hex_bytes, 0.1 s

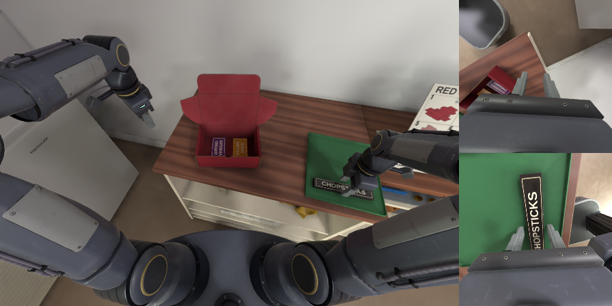R 395 574 264, 0 100 -1, -25 -1 -97, 48. L -267 424 424, 0 100 9, -70 -7 72, 33. Base. Head 0 55. Camera 1407, 0 82 57, 100 0 0

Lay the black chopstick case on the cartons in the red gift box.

7FB7FF80E8008008008FB800800800800800800B31800800800800800
